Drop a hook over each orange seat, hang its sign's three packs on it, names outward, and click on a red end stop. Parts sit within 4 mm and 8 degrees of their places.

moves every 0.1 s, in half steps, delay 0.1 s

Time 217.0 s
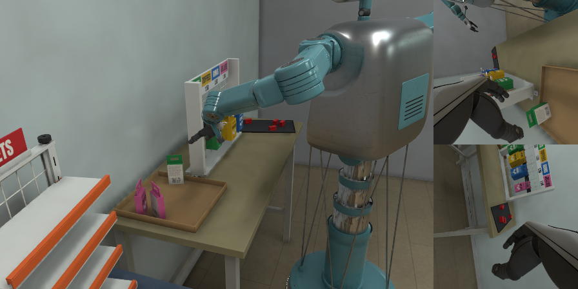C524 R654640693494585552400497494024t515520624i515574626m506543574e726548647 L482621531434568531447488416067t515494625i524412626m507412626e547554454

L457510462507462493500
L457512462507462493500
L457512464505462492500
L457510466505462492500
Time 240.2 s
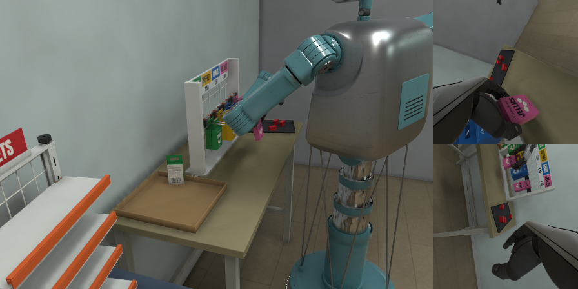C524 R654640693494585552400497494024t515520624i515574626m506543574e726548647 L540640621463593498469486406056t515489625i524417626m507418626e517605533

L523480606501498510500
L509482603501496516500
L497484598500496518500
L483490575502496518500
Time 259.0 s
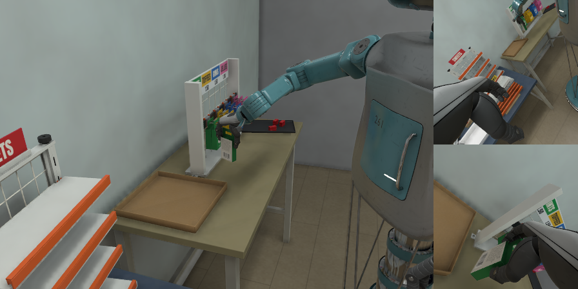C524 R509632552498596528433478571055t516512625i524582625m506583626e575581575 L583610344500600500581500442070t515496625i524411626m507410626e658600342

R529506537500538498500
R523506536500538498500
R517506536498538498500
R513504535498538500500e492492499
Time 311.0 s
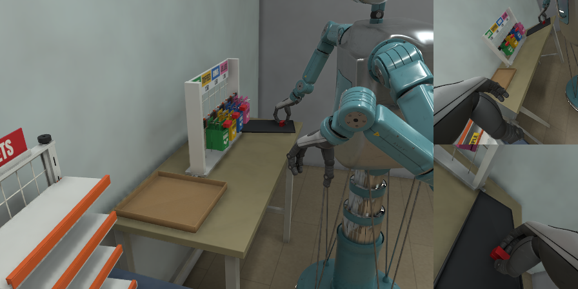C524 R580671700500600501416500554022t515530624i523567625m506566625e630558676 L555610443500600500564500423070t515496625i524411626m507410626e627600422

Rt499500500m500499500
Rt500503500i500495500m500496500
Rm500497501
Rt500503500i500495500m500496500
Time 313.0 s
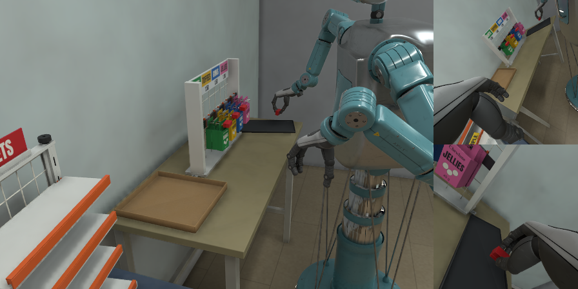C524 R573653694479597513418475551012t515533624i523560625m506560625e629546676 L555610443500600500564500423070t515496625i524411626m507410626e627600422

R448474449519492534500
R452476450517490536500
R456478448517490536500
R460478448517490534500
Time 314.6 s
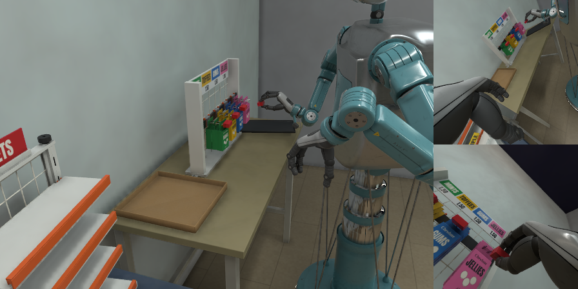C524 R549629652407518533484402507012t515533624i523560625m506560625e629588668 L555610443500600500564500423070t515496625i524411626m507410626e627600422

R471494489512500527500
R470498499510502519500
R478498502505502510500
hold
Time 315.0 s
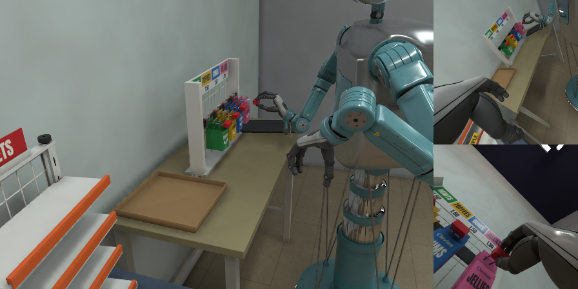C524 R543627650406498535502400499012t515533624i523560625m506560625e625598662 L555610443500600500564500423070t515496625i524411626m507410626e627600422

hold
hold
hold
R494502503502500504500
R486500505503500506500
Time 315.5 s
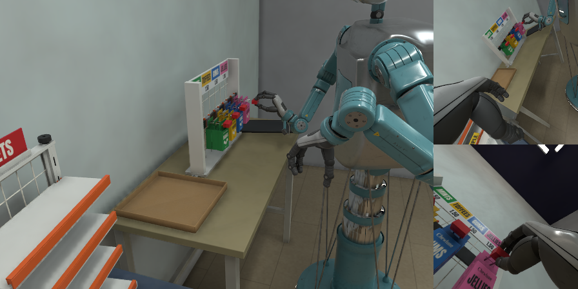C524 R543627650406498535502400499012t515533624i523560625m506560625e625599661 L555610443500600500564500423070t515496625i524411626m507410626e627600422

R483500507501500506500
R486500505
R490500503
R492500503
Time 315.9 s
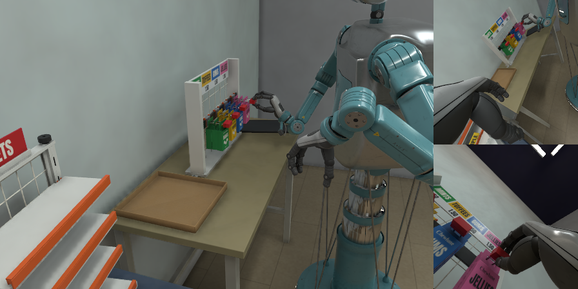C524 R540627652406494535506400498012t515533624i523560625m506560625e623601660 L555610443500600500564500423070t515496625i524411626m507410626e627600422

R490500503
R490500503
R494500503
hold
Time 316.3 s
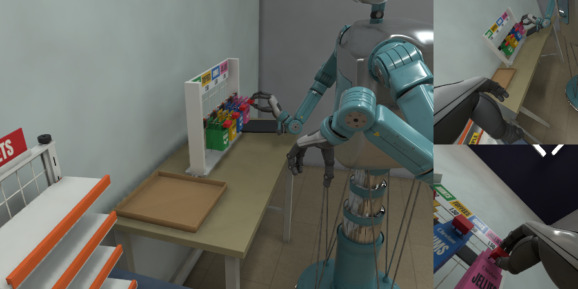C524 R538627652406494535506400498012t515533624i523560625m506560625e622601659 L555610443500600500564500423070t515496625i524411626m507410626e627600422

hold
R494500503t502520493i499490497m499491496
R486500505t504532486i498484494m499485493
R481500506t505539479i497479491m499481490
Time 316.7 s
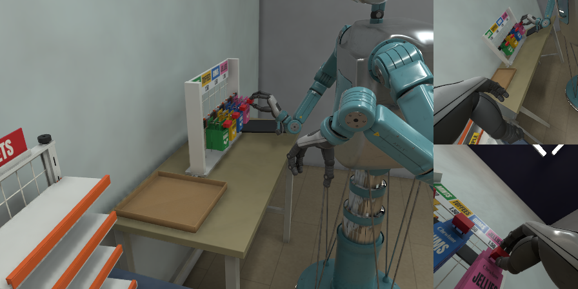C524 R537627653406494535506400498011t515534624i524560626m506560625e621601659 L555610443500600500564500423070t515496625i524411626m507410626e627600422

R477500508
R473500510t505539479i495479491m497480490
R469500511m494481490
R469500511
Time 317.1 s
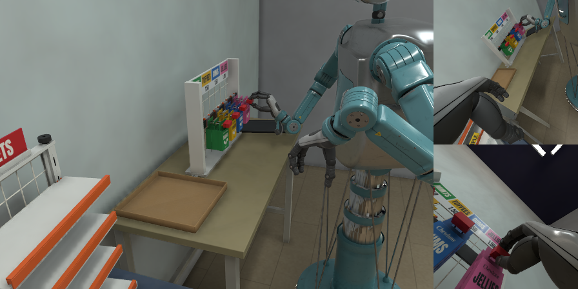C524 R536627653406493535507400498010t517535624i527559625m511560625e621602659 L556609443499600500564500423070t515496625i524411626m507410626e627600422

R469500511502500498500
hold
hold
R477502508
R486502505
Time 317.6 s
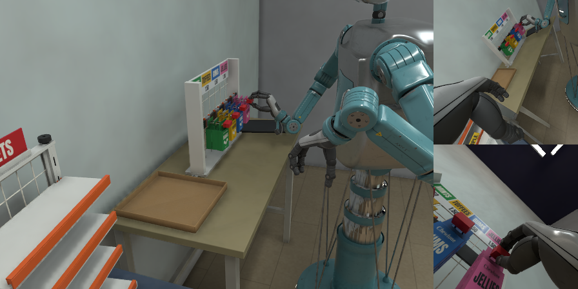C524 R536627653406493534507400498010t516535624i526560626m510561624e621602659 L556609443499600500564501423070t515496625i524411626m507410626e627600422

R492502501
R498502500
R500500498
R502500496
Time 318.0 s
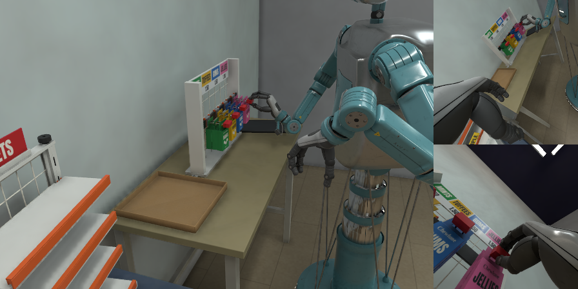C524 R537627653406493534506400498010t516535624i526560626m510560625e621601659 L555610443500600500564500423070t515496625i524411626m507410626e627600422

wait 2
Rt502521492i497489496m497490496
Rt499500500i500499500m500499500
Rt500499500i500501500m500501500
Rt500499500i500502500m501501500
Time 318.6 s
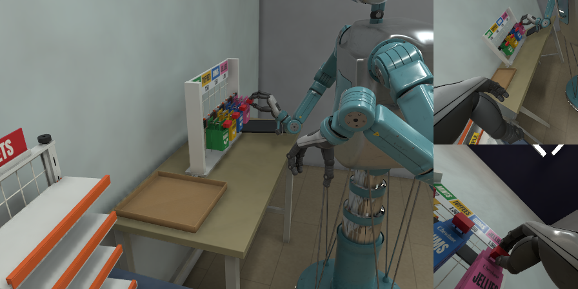C524 R537627653406493535506400498012t516534624i526560626m510561625e621601659 L555610443500600500564500423070t515496625i524411626m507410626e627600422

Rt500499499i500502499m501502499
Rt500498499i500502499m501502499
Rt500492500i499508500m499508500
Rm498508500
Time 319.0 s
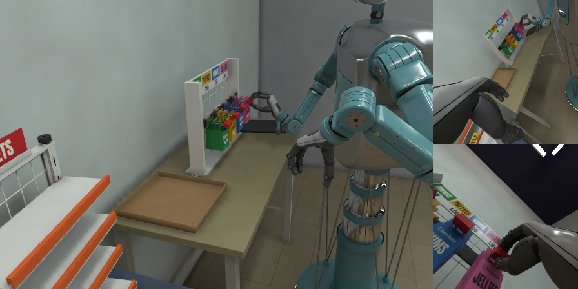C524 R537627652406494534506400498016t516531624i526563625m511563625e622601659 L555610443500600500564500423070t515496625i524411626m507410626e627600422

Ri498505500m497504500
Rt499498500m497501500
hold
hold
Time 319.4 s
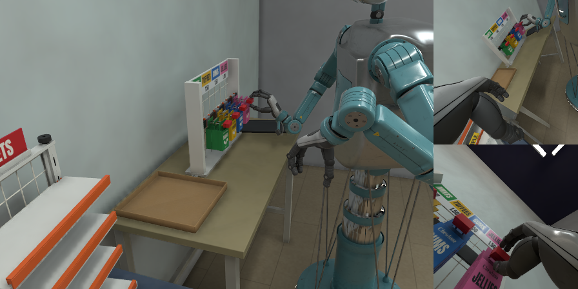C524 R537627652406494534506400498030t516524624i524569625m508570625e622601659 L555610443500600500564500423070t515496625i524411626m507410626e627600422

Rm499500500
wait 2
R521500492t500493500i500506500m500506500e503494506
R541498486t500488500i500512500m500511500
R554490481t500488500m500511500
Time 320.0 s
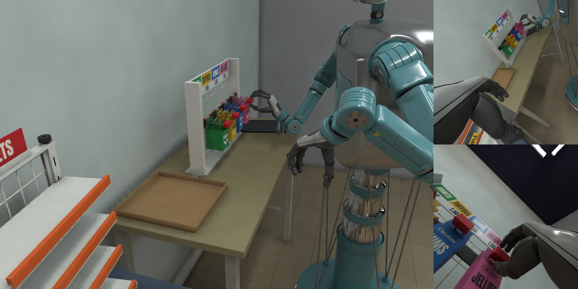C524 R539627652406493534506400497032t515523624i524571625m506571625e622601660 L555610443500600500564500423070t515496625i524411626m507410626e627600422

R558480479e539484511
R556470479e549482510
R552464480e549480510
R546466484e539480509
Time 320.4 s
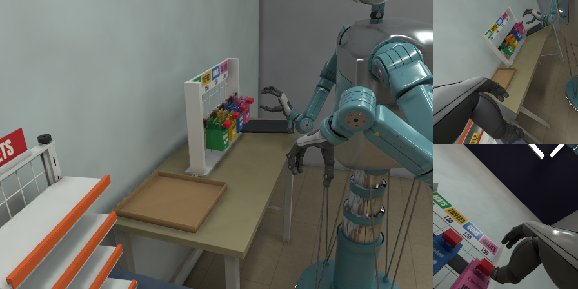C524 R550623648406494534506400498054t515512624i524581625m507582625e630597663 L555609443500600500564500423070t515496625i524411626m507410626e627600422

R537470487e531482509
R523482492
R508494497
hold
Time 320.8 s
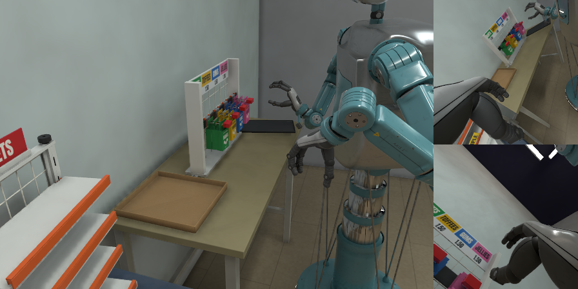C524 R558617645406494535506400498055t515512624i524581625m507582625e636593665 L555610443500600500564500423070t515496625i524411626m507410626e627601422

hold
R498504500508500499500t500495500i500506500m500505500
R494508501516500495500t500490500i500511500m500511500
R492512503525500490500
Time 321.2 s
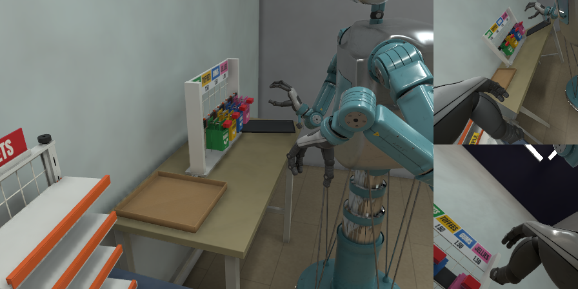C524 R558617645406493534506400495057t515511624i524582625m507583625e636593665 L555610443500600500564500423070t515496625i524411626m507410626e627601422

R490514505531500487500m500506500
R488514505533498487500
R488516505535498487500
R488516505537500485500
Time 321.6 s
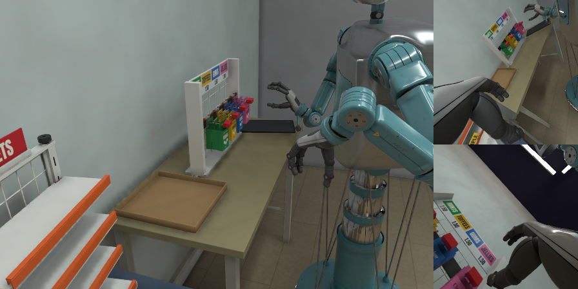C524 R556620645406494533498403475075t515502624i524592625m507592625e635591666 L555610443500600500564500423070t515496625i524411626m507410626e627601422

R488516505537500485500
R488516503535500485500
R488516505535500485500
R488516505535498485500
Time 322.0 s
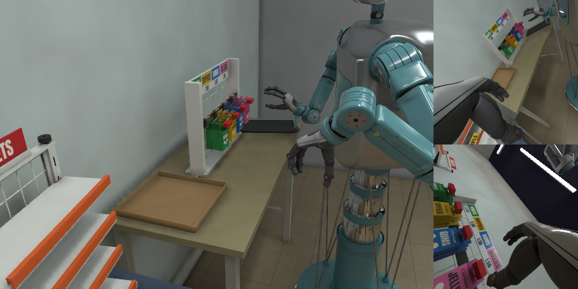C524 R553623646405495531488414450075t515502624i524592625m507592625e634587668 L555610443500600500564500423070t515496625i524411626m507410626e627601422

R488516505535498485500
R488516505537500485500
R488516503537500487500
R488514503535498487500
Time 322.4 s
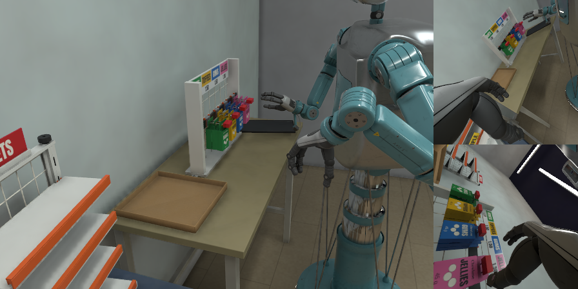C524 R551627647404497529480433429075t515502624i524592625m507592625e633582670 L555610443500600500564500423070t515496625i524411626m507410626e627601422

R488514505535500485500
R488514505535500485500
R488516505535500485500
R488516505535498485500
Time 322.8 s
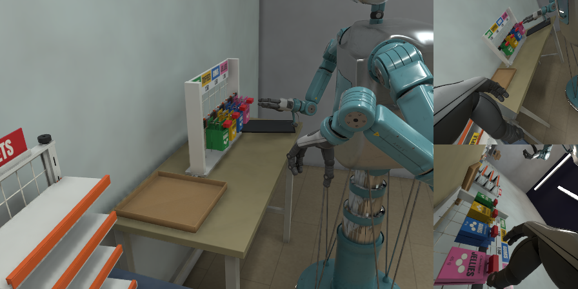C524 R548630648404499529475456414075t515502624i524592625m507592625e632577672 L555610443500600500564500423070t515496625i524411626m507410626e627601422

R488516503535498485500
R488514503535500487500
R490514503533500487500
R492512503527498488500
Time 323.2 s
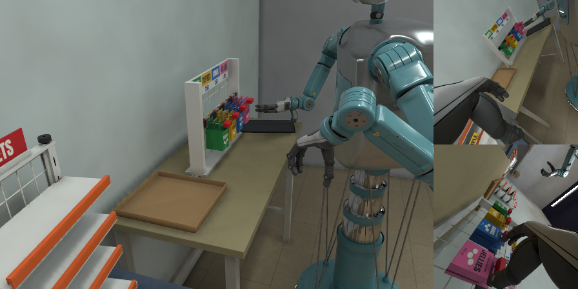C524 R545634649404502528472483406075t515502624i524592625m507592625e631573674 L555610443500600500564500423070t515496625i524411626m507410626e627601422

R494508503521498492500
R496504502510500495500
hold
R500500500500500500500
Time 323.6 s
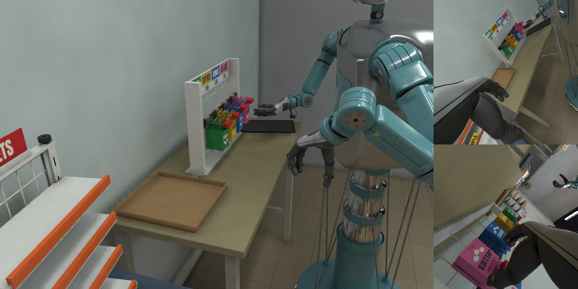C524 R544636649404503528472500404075t515502624i524592625m507592625e630570674 L555610443500600500564500423070t515496625i524411626m507410626e627601422

hold
R498500502
R483500507
R467500511
R456500516
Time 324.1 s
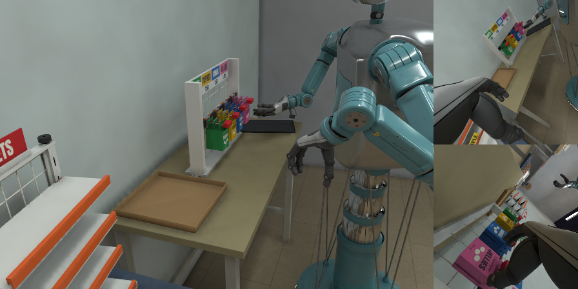C524 R542636650404503528472500404075t515502624i524592625m507592625e630570674 L555610443500600500564500423070t515496625i524411626m507410626e627601422

R454500518
R454500518
R454500518
R454500516
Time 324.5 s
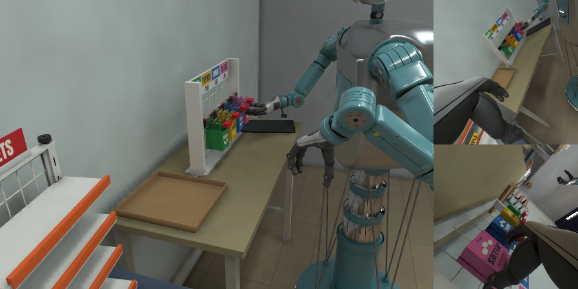C524 R533636654404503528472500404075t515502624i524592625m507592625e629575673 L555610443500600500564500423070t515496625i524411626m507410626e627601422

R461498515
R475498508
R492500503
hold
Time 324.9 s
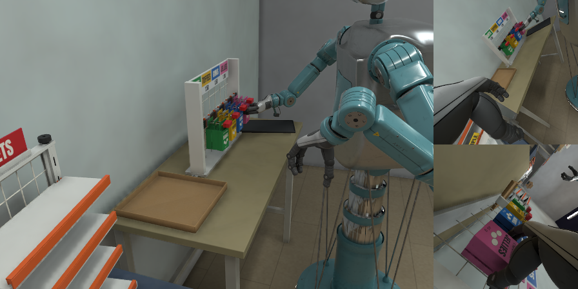C524 R525636656404503528472500404075t515502624i524592625m507592625e626579672 L555610443500600500564500423070t515496625i524411626m507410626e627601422

Rt500505500i500497500m500497500
Rt500507500i500494500m500495500
Rm500495500
Rt500506500i500494500m500495500
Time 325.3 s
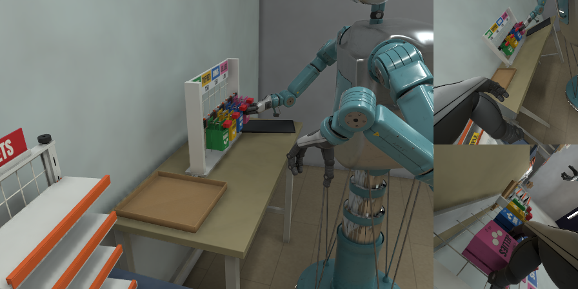C524 R525636657404503528472500404067t515507624i524588625m507589625e626579672 L555610443500600500564500423070t515496625i524411626m507410626e627601422

Rt500505500i500494500m500495500
Rt500505500i500495500m500495500
Rt500504500i500495500m500495500
Rt500499500i500499500m500495500
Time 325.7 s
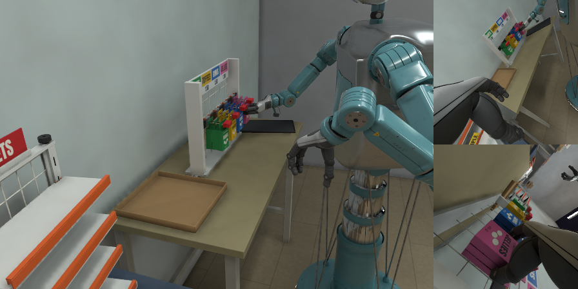C524 R525636657404503528472500404056t515512624i524582625m507583625e626579672 L555610443500600500564500423070t515496625i524411626m507410626e627601422

Rt500501500m500499500
Rt500506500i499498500m500499500
Rt500507500
Rt500507500i500497500
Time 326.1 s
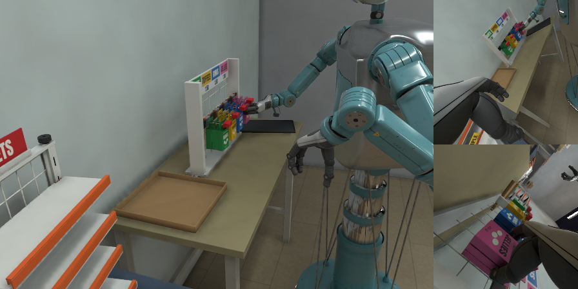C524 R525636657404503528472500404055t515512624i524582625m507582625e626579672 L555610443500600500564500423070t515496625i524411626m507410626e627601422

Rm500498500
Ri500496500
hold
hold
R500500502
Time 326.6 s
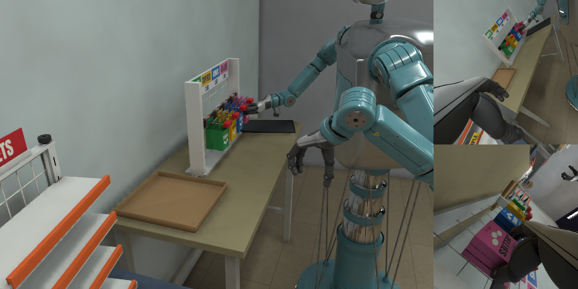C524 R525636657404503528472500404054t515513624i524581625m507582625e626579672 L555610443500600500564500423070t515496625i524411626m507410626e627601422

R502500504
hold
hold
hold
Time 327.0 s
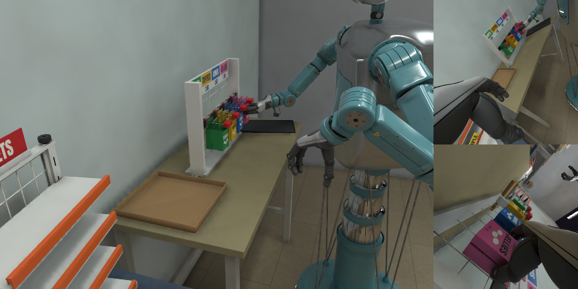C524 R525636657404503528472500404054t515513624i524581625m507582625e626579672 L555610443500600500564500423070t515496625i524411626m507410626e627601422

Rt500503500i500498500
Rt500501500i500499500m500499500
Rt500499500i500501500m500501500
Rt500498500i500502500m500502500
Rt500498500i500503500m500503500
Rt500497500i500503500m500503500
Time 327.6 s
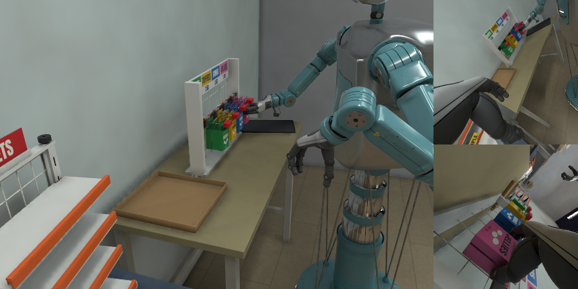C524 R525636657404503528472500404057t515511624i524583625m507583626e626579672 L555610443500600500564500423070t515496625i524411626m507410626e627601422

Rt500493500i500507500m500507500
hold
Rm500504500
hold
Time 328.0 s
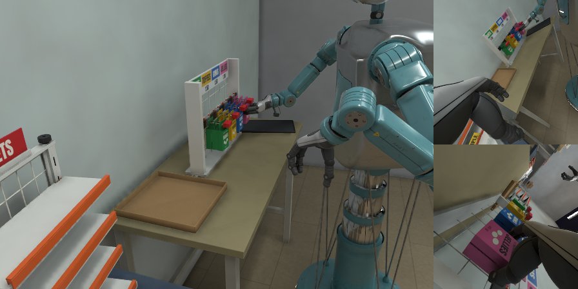C524 R525636657404503528472500404068t515506625i524589626m507589626e626579672 L555610443500600500564500423070t515496625i524411626m507410626e627601422

hold
hold
R517500493
R535500487
R548500482
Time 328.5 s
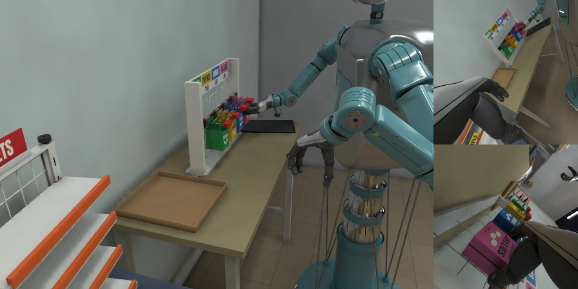C524 R527636656404503528472500404071t515504624i524590626m507590626e627578672 L555610443500600500564500423070t515496625i524411626m507410626e627601422

R552500482
R554502481
R554502479
R562500477
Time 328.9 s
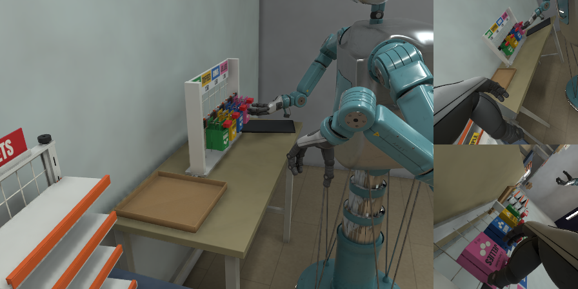C524 R539636652404503528472500404071t515504624i524590626m507590626e629573674 L555610443500600500564500423070t515496625i524411626m507410626e627601422

R570500476
R564500476
R552500480
R529500488
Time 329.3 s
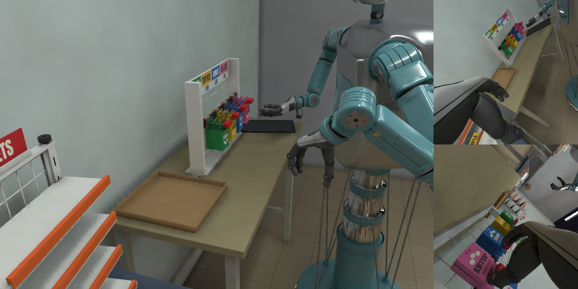C524 R552636647404503528472500404071t515504624i524590626m507590626e631567675 L555610443500600500564500423070t515496625i524411626m507410626e627601422

hold
R500500500
hold
R498500498
R492500481
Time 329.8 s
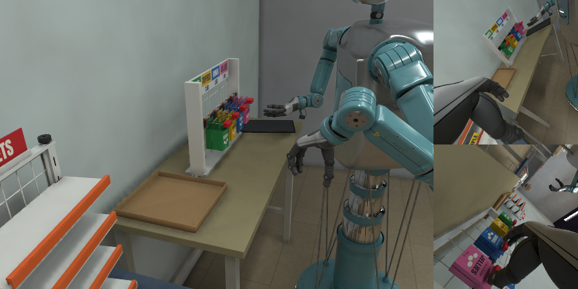C524 R554636646404503528472500404071t515504624i524590626m507590626e631566675 L555610443500600500564500423070t515496625i524411626m507410626e627601422

R485500461500502500500
R476500436500504500500
R469500419500504500500
R464500409500504500500
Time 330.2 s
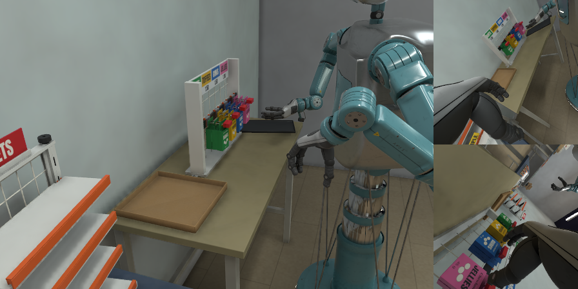C524 R551636636405503530470500405071t515504624i524590626m507590626e632571674 L555610443500600500564500423070t515496625i524411626m507410626e627601422

R462500402
R463500400500502500500
R462500402500504500500
R462500402500504500500
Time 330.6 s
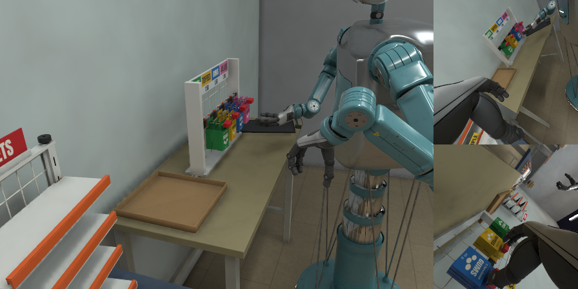C524 R543636616406503533467500406071t515504624i524590626m507590626e633586669 L555610443500600500564500423070t515496625i524411626m507410626e627601422

R464500403500504498500e483584444
R464500403
R462500402500502500500
R460502406500504500500
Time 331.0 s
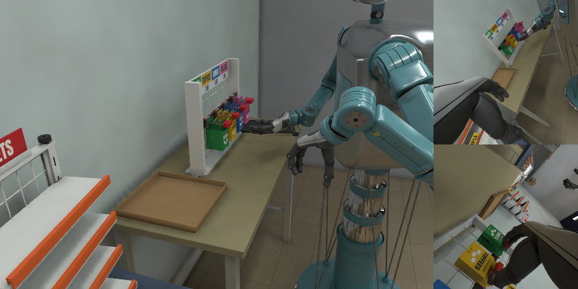C524 R535636596407503536464500407071t515504624i524590626m507590626e630605657 L555610443500600500564500423070t515496625i524411626m507410626e627600422

R456500412t500497500i500502500m500502500
R448500433
R442500457500500500500
R444500477
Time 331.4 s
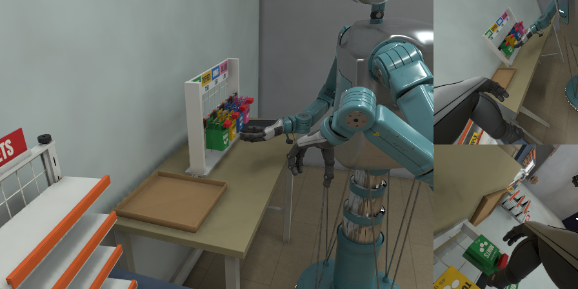C524 R524636579407503538462500407075t515501625i524592626m507592626e623618641 L555610443500600500564500423070t515496625i524411626m507410626e627600422

R453500490
R472500496
R490500499
hold
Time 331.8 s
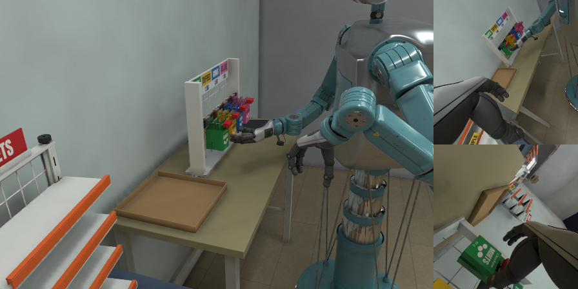C524 R516636577407503538462500407076t515501624i524592626m507592626e616621636 L555610443500600500564500423070t515496625i524411626m507410626e627600422

hold
hold
R483500507
R467500513e474492504
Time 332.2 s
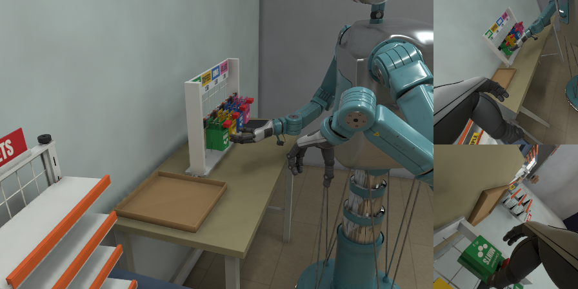C524 R516636577407503538462500407076t515501624i524592626m507592626e616620636 L555610443500600500564500423070t515496625i524411626m507410626e627600422

R456500516
R454500518
R454498518
R454498516
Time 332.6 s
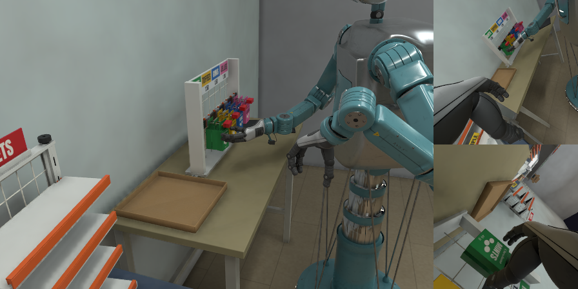C524 R507636581407503538462500407076t515501624i524592626m507592626e610619636 L555610443500600500564500423070t515496625i524411626m507410626e627600422

R454500516502502498500
R461500515
R477500510500500500500
R492500503
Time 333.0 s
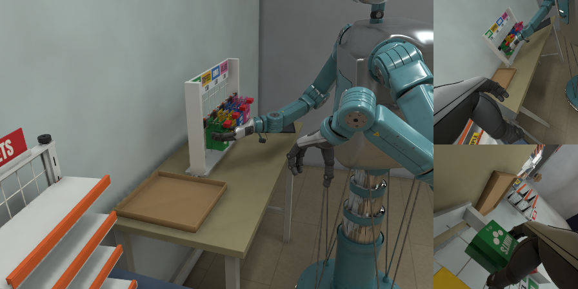C524 R498636584408503538462501408076t515501624i524592626m507592626e605618635 L555610443500600500564500423070t515496625i524411626m507410626e627600422

hold
Rt500502500i500498500m500497500
Rt500504500i500496500m500495500
Ri500496500
Rt500504500i500496500m500495500
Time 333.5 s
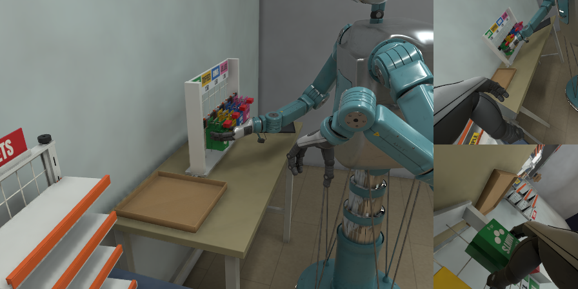C524 R497636584408503538462500408072t515503624i524590626m507590626e604618635 L555610443500600500564500423070t515496625i524411626m507410626e627600422

Rt500504500i500495500m500495500
Rt500504500m500495500
Rt500504500i500495500m500495500
Rt500504500i500495500m500495500
